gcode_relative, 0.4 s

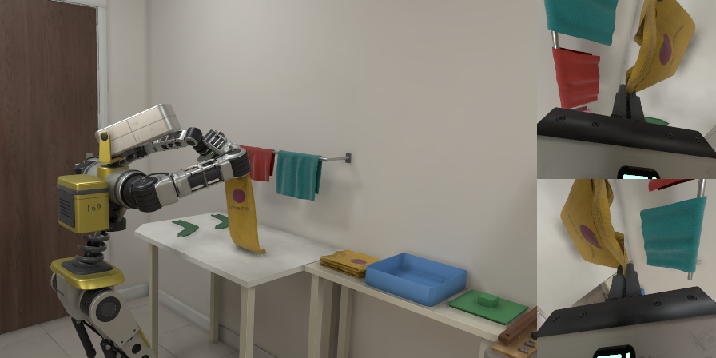R 570 -65 367, 77 0 -64, 64 0 77, 4. L 571 62 368, 77 0 -64, -64 0 -77, 3. Base. Camera -701 -1532 649, 69 71 -16, 72 -69 4

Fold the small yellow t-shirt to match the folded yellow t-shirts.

T1 G91 G1 X0.0 Y0.0 Z1.0 A0.0 B0.0 C0.0 S1.1
T2 G91 G1 X0.0 Y-0.2 Z0.9 A0.0 B0.0 C0.0 S0.0
